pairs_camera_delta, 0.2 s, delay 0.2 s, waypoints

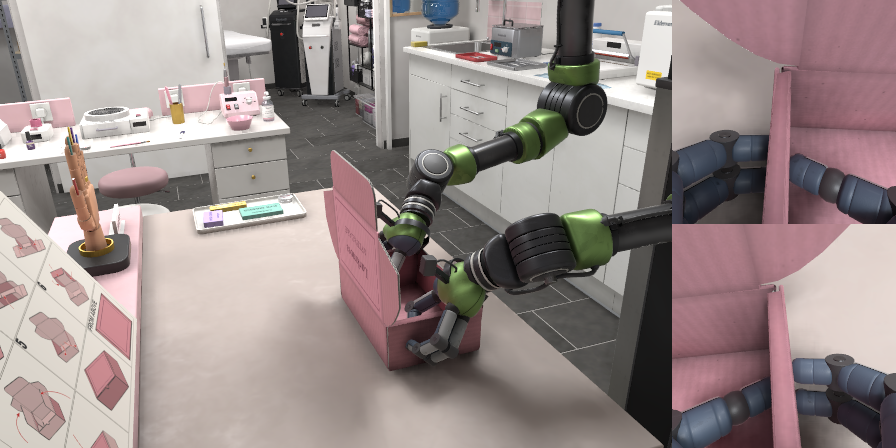R 46 103 1035, -66 75 10, -28 -36 89, 5, tips 0 -10 128, 12 12 130, -12 12 130. L 105 181 842, -63 77 8, -27 -32 91, 6, tips 0 9 126, 12 -14 129, -12 -13 128. Base. Camera 527, -5 -92 -39

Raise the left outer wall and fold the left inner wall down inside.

R: position x=+2 y=+7 z=+3 rotation rx=-0.5 ry=-1.2 rz=+1.2 grip=-5 thumb thumb_x=+0 thumb_y=+4 thumb_z=-2 index index_x=+0 index_y=-4 index_z=-2 middle middle_x=+0 middle_y=-5 middle_z=-2 | L: position x=+4 y=+17 z=+10 rotation rx=-2.2 ry=+0.1 rz=+3.9 grip=-6 thumb thumb_x=+0 thumb_y=-1 thumb_z=-1 index index_x=+0 index_y=+4 index_z=+0 middle middle_x=+0 middle_y=+4 middle_z=-1 | base forward=+0 left=+0 turn_left=+0.0
